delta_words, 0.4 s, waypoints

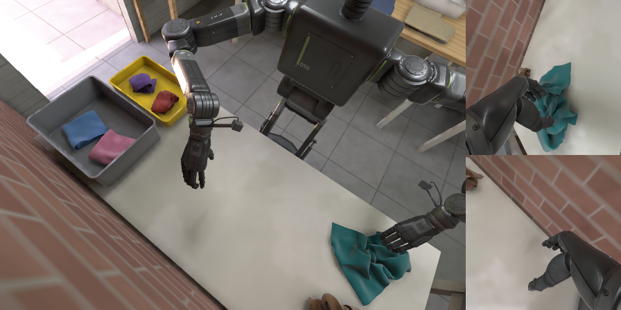R -39 678 258, 13 99 -4, -31 0 -95, 88, tips 15 -6 124, 21 95 127, 4 99 125, -12 100 121, -28 98 106. L 608 785 73, 6 97 -22, 96 0 28, 48, tips 15 -15 124, 21 -78 126, 4 -79 125, -12 -79 121, -27 -81 109. Base. Camera 892, 6 90 42, 100 -7 0

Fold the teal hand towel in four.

R right 0 open 1t500500500i500504498m500500500r500500500l500502500 L right 13 down 76 tipnear 3 cw 11 tipright 1 open 2t500501500i500499500m500500500r500500500l500500500 B500500500
